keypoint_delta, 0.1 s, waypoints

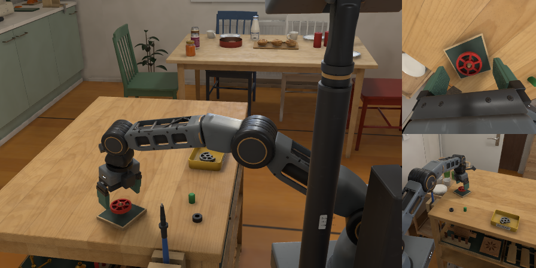R -237 647 946, -13 98 13, 70 0 72, 90. Base. Camera 1579, -1 44 90, 100 2 0

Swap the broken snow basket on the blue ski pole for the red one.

R500531499506499506492500492 B500500500
